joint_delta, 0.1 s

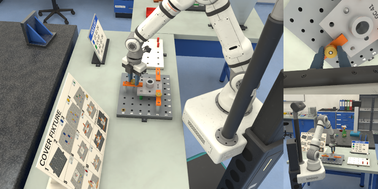R joints -48 28 115 0 36 -67, 379 349 948, 0 0 -100, -91 -42 0, 29. Torso joints 543. Base. Camera -497 772 1816, 63 -34 -70, -44 -90 4

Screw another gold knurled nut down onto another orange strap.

R500500500500500805491 B500500500
